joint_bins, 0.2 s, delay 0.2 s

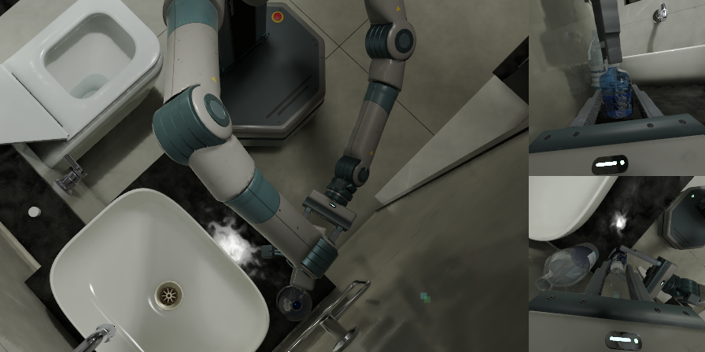R joints -45 146 8 87 -38 52 155, 635 -466 999, 0 0 -100, -52 86 0, 42. L joints 57 -18 -85 46 12 15 -137, 634 -463 921, 24 -97 0, -97 -24 0, 69. Torso joints 701. Camera 590 -563 2257, -12 13 -98, 70 71 1

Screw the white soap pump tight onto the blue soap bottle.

125 113 153 126 104 146 83 84 128 128 128 127 128 129 128 120 129
